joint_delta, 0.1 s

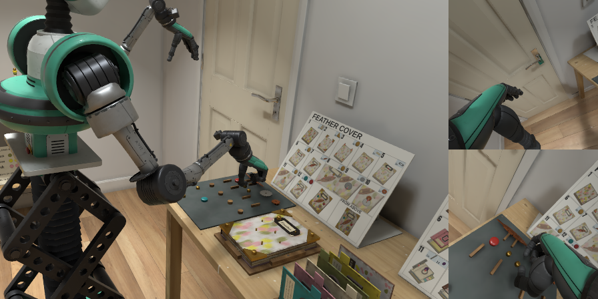R joints 24 21 -25 89 14 -66 24, 558 -174 23, -2 1 -100, 100 2 -2, 10, tips 17 29 107, 18 65 108, 6 44 74, -10 40 66, -22 39 60. L joints 58 30 -14 103 36 -112 20, 537 260 382, 0 0 -100, -100 0 0, 96, tips 15 12 123, 21 -106 124, 4 -106 125, -13 -107 122, -28 -104 102. Torso joints 321. Base. Camera -260 -1100 651, 56 74 -38, 81 -58 7

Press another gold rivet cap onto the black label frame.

R496499499495497510501501t500500500i500500500m500500500r500500500l500500500 B500500500
